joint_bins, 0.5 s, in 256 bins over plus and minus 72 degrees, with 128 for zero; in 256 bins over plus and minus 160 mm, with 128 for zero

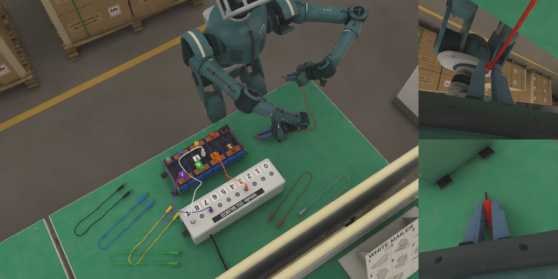R joints 86 -13 -131 58 112 -108 2, 387 -79 15, -36 -73 -58, -89 45 0, 11. L joints 87 58 -95 122 -50 82 -94, 255 144 157, -60 -37 -71, 48 -87 5, 10. Torso joints 368. Base. Camera 1051 -648 1617, -42 19 -88, 49 87 -4

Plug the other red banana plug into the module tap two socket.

139 132 133 142 131 129 132 1 135 130 131 125 122 137 124 0 129 128 128 128
